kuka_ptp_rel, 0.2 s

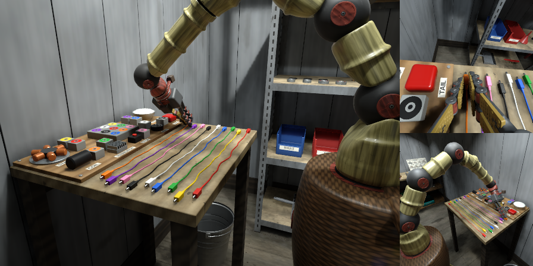R joints -1 32 21 81 -49 69 -66, 642 -181 27, -15 -71 -69, -98 0 22, 11. Torso joints 78. Base. Camera 191 737 310, 37 -87 -31, -92 -39 0

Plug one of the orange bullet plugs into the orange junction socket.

PTP_REL {A1 1.25, A2 -1.96, A3 -1.13, A4 0.07, A5 4.64, A6 -0.95, A7 -1.80}
GRIP(0.2)
